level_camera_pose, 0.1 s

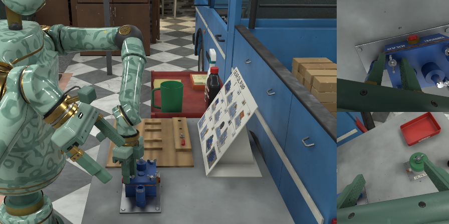R -109 418 718, 68 73 0, -12 12 -99, 110. L -113 696 1080, 1 100 0, 41 0 91, 28. Base. Camera 763, 0 40 92, 100 -1 0
R473605430568573500488512401110 L472674520501600500541500591028 B500500500

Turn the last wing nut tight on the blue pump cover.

L472672520501600500541500591028
